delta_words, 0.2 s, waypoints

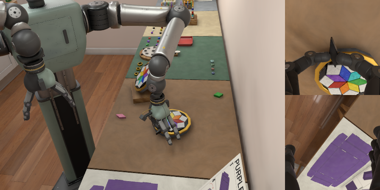R -354 523 712, 0 100 0, 87 0 50, 126, tips 0 -75 145, 23 74 147, 0 74 147, -23 74 147. L 16 790 860, 3 100 -5, -60 6 80, 8, tips 0 15 129, 23 -90 139, 0 -11 131, -23 -90 139. Base. Camera 851, -4 57 82, 100 8 0

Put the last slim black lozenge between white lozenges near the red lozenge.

R right 1 L right 45 away 27 tipaway 1 ccw 6 close 8t500497499i500502501m500505498r500501501 B500500500
